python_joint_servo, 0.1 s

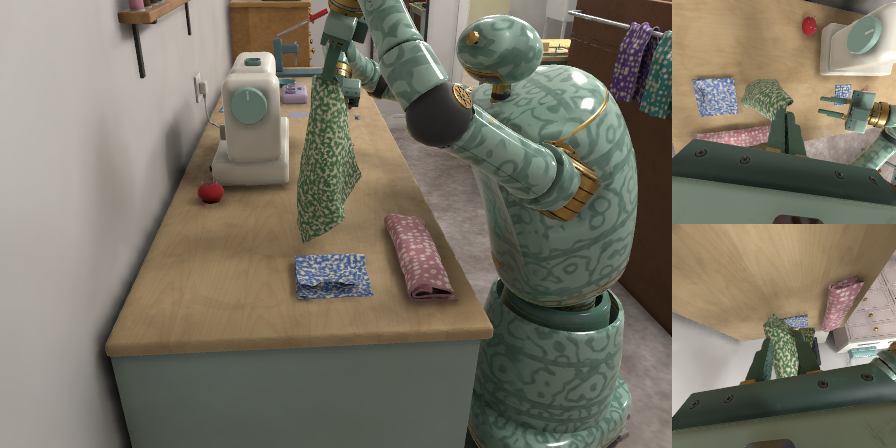R joints 119 51 -64 113 139 -84 2, 548 -99 315, 11 70 -71, -99 7 -9, 30. L joints 145 23 -62 77 163 -141 -70, 567 89 479, 23 -32 -92, -24 -94 26, 2. Torso joints 66. Base. Camera 622 1092 686, -6 -89 -46, -100 7 0
right.servo_j([2.069, 0.889, -1.122, 1.970, 2.431, -1.473, 0.041])
right.gripper.move(0.030)
left.servo_j([2.536, 0.405, -1.086, 1.344, 2.845, -2.460, -1.223])
left.gripper.move(0.002)
torso.move(0.066)
base.move(0.000, 0.000, 0.000)

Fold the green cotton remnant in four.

right.servo_j([2.070, 0.906, -1.130, 2.078, 2.309, -1.363, 0.181])
left.servo_j([2.537, 0.406, -1.086, 1.345, 2.846, -2.461, -1.223])
left.gripper.move(0.000)
